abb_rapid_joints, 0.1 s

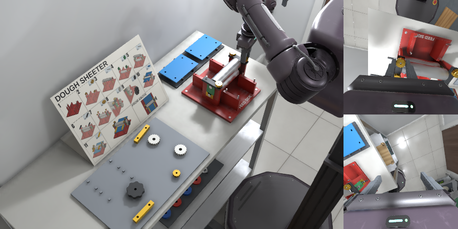R joints 128 65 -136 105 -76 11 -36, 446 -376 217, 0 0 -100, -33 -94 0, 110. L joints 113 -16 -126 88 -48 23 -157, 404 -113 144, 0 0 -100, -13 99 0, 26. Torso joints 841. Base. Camera -117 969 1206, 41 -48 -77, -77 -64 0
T_ROB_R: MoveAbsJ [128.1,65.3,-136.0,105.1,-76.1,11.5,-35.7], vmax, fine, tool0;
T_ROB_R: g_MoveTo 110.0;
T_ROB_L: MoveAbsJ [112.9,-16.0,-126.4,87.8,-47.6,23.4,-156.9], vmax, fine, tool0;
T_ROB_L: g_MoveTo 25.7;
Set_torso [841.2];
Set_base [0.0,0.0,0.0];

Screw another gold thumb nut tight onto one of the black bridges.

T_ROB_R: MoveAbsJ [128.1,65.3,-136.0,105.1,-76.1,11.5,-35.8], vmax, fine, tool0;
T_ROB_L: MoveAbsJ [112.9,-16.2,-126.3,87.6,-47.6,23.5,-156.9], vmax, fine, tool0;
T_ROB_L: g_MoveTo 35.8;
Set_base [0.1,0.2,0.0];
